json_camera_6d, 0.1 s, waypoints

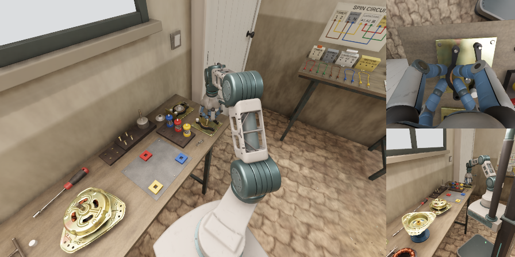R 99 -68 939, 3 66 75, -99 11 -5, 21, tips 0 -21 156, 19 0 156, 0 19 155, -21 0 157. Base. Camera 1532, 0 -69 -73
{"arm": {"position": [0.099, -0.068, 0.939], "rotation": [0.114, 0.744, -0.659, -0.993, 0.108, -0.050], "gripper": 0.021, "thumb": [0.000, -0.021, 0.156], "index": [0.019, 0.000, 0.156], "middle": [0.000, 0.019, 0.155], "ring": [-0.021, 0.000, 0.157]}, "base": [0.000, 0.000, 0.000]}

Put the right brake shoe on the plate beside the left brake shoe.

{"arm": {"position": [0.099, -0.061, 0.946], "rotation": [0.115, 0.748, -0.653, -0.992, 0.117, -0.042], "gripper": 0.006, "thumb": [-0.001, -0.011, 0.152], "index": [0.015, -0.004, 0.154], "middle": [-0.004, 0.016, 0.155], "ring": [-0.007, -0.004, 0.149]}, "base": [0.001, 0.000, 0.000]}
